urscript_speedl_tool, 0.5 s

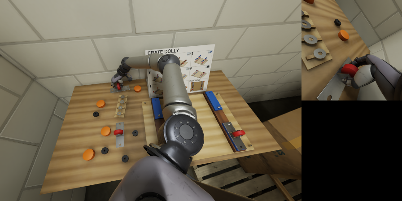R -231 567 480, 0 100 0, -97 0 -23, 24, tips 13 19 104, 20 56 105, 5 56 105, -8 34 54. Base. Head -54 57. Camera 594, 0 84 54, 100 0 0

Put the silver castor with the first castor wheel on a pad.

speedl(in_tool([0.008, -0.007, -0.035, 0.00, 0.00, 0.00]), a=5)
rq_move(228)
set_thumb([0.000, 0.003, -0.001])
set_index([0.000, 0.000, 0.000])
set_middle([0.000, -0.002, 0.000])
set_ring([0.000, 0.000, -0.003])
set_base([0.000, 0.000, 0.000])
set_head([0.00, 0.00])
